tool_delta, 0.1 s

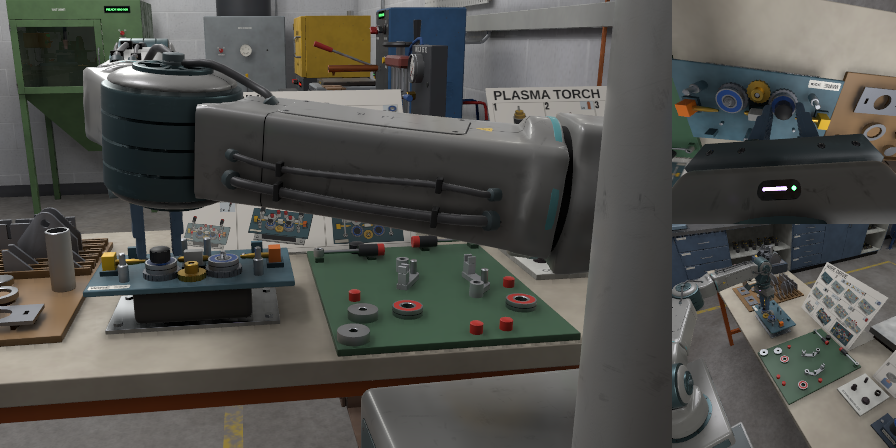R -229 257 828, -1 100 0, -94 -1 -34, 33. Base. Camera 358, 0 27 96, 100 1 0

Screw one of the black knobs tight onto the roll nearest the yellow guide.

R500499501501500471506 B500500500
